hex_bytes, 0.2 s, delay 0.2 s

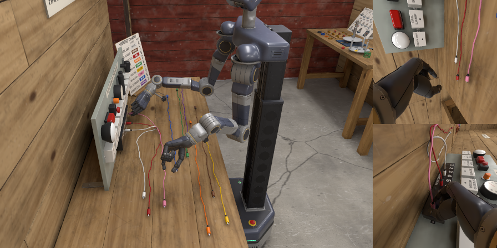R -315 860 1533, -76 64 -6, 8 0 -100, 8, tips 16 30 124, 15 63 126, 7 43 74, -10 40 66, -21 39 60. L -69 760 914, -28 65 -71, 93 0 -37, 13, tips 15 -27 124, 15 -66 125, 6 -44 74, -10 -40 66, -21 -39 60. Base. Camera 1733, 0 52 85, 100 0 0

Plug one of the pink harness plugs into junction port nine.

800800800800800800FEA80482080080180E7F7800800800800800800800800800800800800800800800DE6800800800800800800800800800800800800800800800800800800
